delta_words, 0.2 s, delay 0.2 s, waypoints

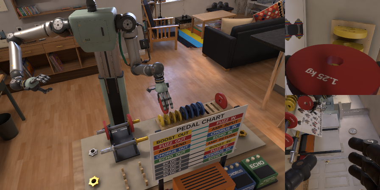R -641 611 1016, 98 -4 -19, -4 -100 1, 45, tips 0 -32 145, 23 31 146, 0 31 146, -23 31 147. L 73 789 977, 11 94 -31, -30 33 89, 115, tips 0 69 145, 23 -77 145, 0 -63 148, -23 -79 144. Base. Camera 980, -5 59 81, 100 8 0

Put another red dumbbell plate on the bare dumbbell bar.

R left 1 tipaway 0 open 1t500500500i500500500m500500500r500501500 L left 82 down 24 near 45 tipnear 4 tipright 1 close 14t500468503i500499500m500544499r500500500 B500500500
